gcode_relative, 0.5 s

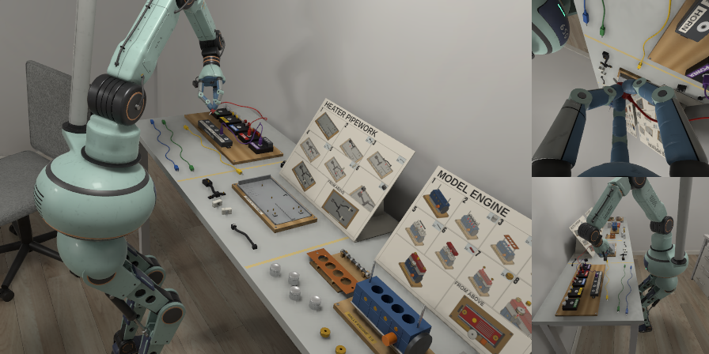R 340 167 177, -24 -64 -74, 96 -27 -7, 3, tips 0 -4 144, 12 5 146, -10 4 146. Base. Camera -364 -1293 807, 48 73 -48, 86 -50 9

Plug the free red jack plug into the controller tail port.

G91 G1 X42.1 Y67.8 Z-16.1 A4.9 B-29.1 C-8.3 S1.9
M100 (thumb) 0.0 -1.1 1.0
M100 (index) -1.1 0.2 0.0
M100 (middle) 1.0 1.2 -1.0
